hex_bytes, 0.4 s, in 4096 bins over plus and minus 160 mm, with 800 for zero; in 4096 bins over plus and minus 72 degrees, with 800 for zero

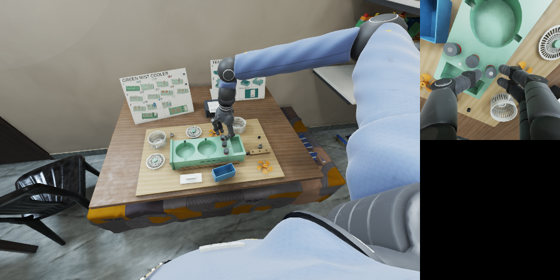R 71 656 592, 0 100 0, -59 0 80, 33, tips 0 -28 177, 15 27 178, -15 27 178. Base. Head -18 50. Camera 1587, 0 77 64, 100 0 0

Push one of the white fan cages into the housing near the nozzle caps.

78282F7D07FF7F37F19CD80072F7FF8008D07FF8008D3801800800800800800
